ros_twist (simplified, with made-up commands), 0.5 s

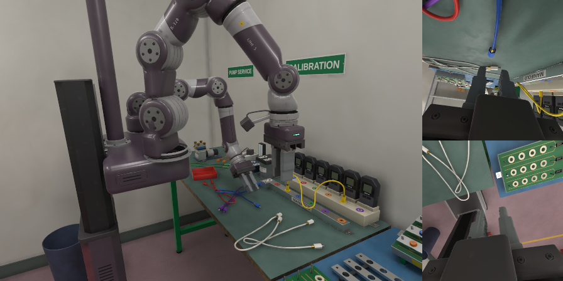R 288 -396 298, 1 -1 -100, -11 -99 1, 23. L 445 -38 68, 7 -71 -70, 100 9 0, 23. Base. Camera -95 -831 533, 40 88 -25, 90 -42 -5

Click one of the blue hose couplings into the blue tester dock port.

right_twist: {linear: {x: 0.000, y: 0.000, z: 0.000}, angular: {x: 0.00, y: 0.00, z: 0.00}}
right_gripper: {position: 0.023}
left_twist: {linear: {x: -0.006, y: -0.042, z: -0.076}, angular: {x: 0.04, y: 0.00, z: -0.02}}
left_gripper: {position: 0.023}
cmd_vel: {linear: {x: 0.000, y: 0.000}, angular: {z: 0.000}}
